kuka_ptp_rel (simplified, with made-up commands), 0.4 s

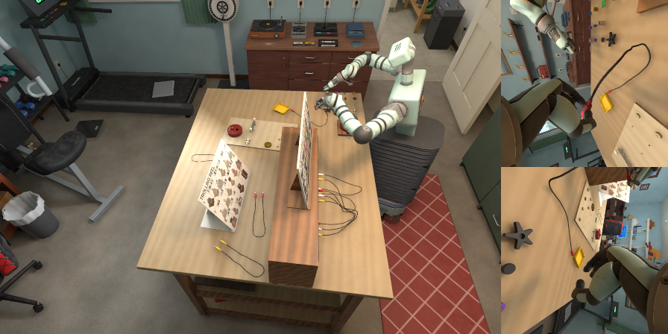R joints 83 49 -57 119 67 -88 35, 574 -48 154, 58 -28 -77, 43 91 -1, 10, tips 14 24 90, 14 55 92, 5 37 63. L joints 67 95 -42 125 94 -45 -23, 556 247 215, 69 14 -71, -20 98 0, 2, tips 15 -28 91, 15 -48 92, 6 -38 53. Torso joints 171. Base. Camera 161 1741 1413, 34 -56 -76, -89 -46 -6

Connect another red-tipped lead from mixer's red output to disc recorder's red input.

R: PTP_REL {A1 -0.63, A2 1.87, A3 0.62, A4 1.93, A5 0.18, A6 1.10, A7 -1.40}
L: PTP_REL {A1 0.24, A2 -0.18, A3 0.07, A4 0.99, A5 0.00, A6 -0.35, A7 0.50}
L: GRIP(0.5)
